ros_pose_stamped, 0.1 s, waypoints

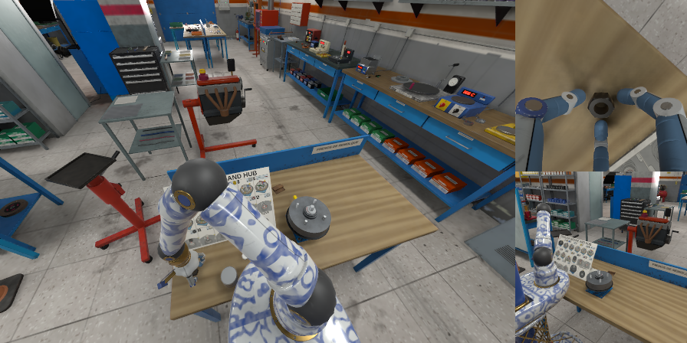R 274 329 836, 0 0 -100, 99 12 -1, 44, tips 0 -30 147, 26 15 146, -26 15 147. Base. Head -15 46. Camera 18 131 1616, 67 -18 -72, -26 -97 0
pose: {position: {x: 0.2737, y: 0.3291, z: 0.8363}, orientation: {x: -0.664, y: -0.747, z: 0.002, w: 0.001}}
gripper: {position: 0.0444}
thumb: {thumb_x: 0.0000, thumb_y: -0.0297, thumb_z: 0.1466}
index: {index_x: 0.0264, index_y: 0.0152, index_z: 0.1465}
middle: {middle_x: -0.0264, middle_y: 0.0152, middle_z: 0.1468}
base: {forward: 0.0000, left: 0.0000, turn_left: 0.000}
head: {pan: -0.260, tilt: 0.799}

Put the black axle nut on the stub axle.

pose: {position: {x: 0.2737, y: 0.3292, z: 0.8359}, orientation: {x: -0.664, y: -0.747, z: 0.002, w: 0.001}}
gripper: {position: 0.0445}
thumb: {thumb_x: 0.0000, thumb_y: -0.0298, thumb_z: 0.1467}
index: {index_x: 0.0265, index_y: 0.0152, index_z: 0.1464}
middle: {middle_x: -0.0265, middle_y: 0.0153, middle_z: 0.1467}
base: {forward: -0.0002, left: 0.0006, turn_left: 0.000}
head: {pan: -0.249, tilt: 0.799}
